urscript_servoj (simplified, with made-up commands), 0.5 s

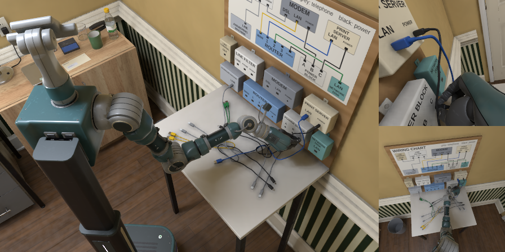R joints 9 15 62 84 -46 -50 119, 265 -761 119, 45 -72 -52, -85 -53 1, 0, tips 9 40 123, 15 60 126, 7 44 65, -10 42 58, -22 41 52. Torso joints 864. Base. Camera -627 -485 1248, 64 11 -76, 8 -99 -8
servoj([0.1498, 0.2578, 1.0855, 1.4635, -0.7976, -0.8694, 2.0736])
rq_move(255)
set_thumb([0.009, 0.040, 0.123])
set_index([0.015, 0.060, 0.126])
set_middle([0.007, 0.044, 0.065])
set_ring([-0.010, 0.042, 0.058])
set_little([-0.022, 0.041, 0.052])
set_torso([0.864])
set_base([0.000, 0.000, 0.0000])

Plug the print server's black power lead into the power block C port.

servoj([0.1476, 0.2556, 1.0853, 1.4644, -0.7898, -0.8704, 2.0673])
rq_move(224)
set_thumb([0.016, 0.028, 0.124])
set_index([0.015, 0.065, 0.125])
set_middle([0.007, 0.044, 0.072])
set_ring([-0.010, 0.041, 0.065])
set_little([-0.021, 0.039, 0.059])
set_base([0.000, 0.000, 0.0001])
